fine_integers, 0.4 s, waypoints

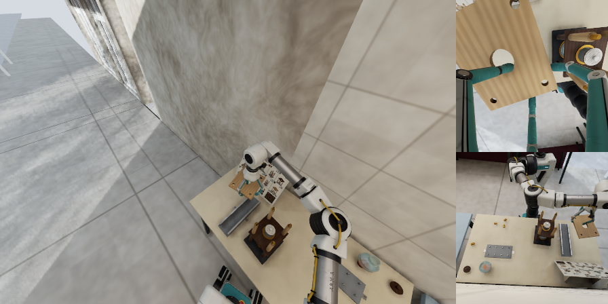R 505 169 379, -1 -1 -100, -84 -54 1, 75, tips 0 -44 199, 38 22 199, -38 22 199. Base. Camera 65 47 1146, 60 35 -72, 50 -87 0
50494,16890,37923,27516,-14950,-25,7475,0,-4360,19892,3807,2223,19915,-3752,2227,19908,0,0,0

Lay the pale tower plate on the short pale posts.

50379,16263,38122,27578,-15000,-14,6047,0,-2094,19487,1073,290,19212,-1048,346,19300,-10067,-3203,-1813
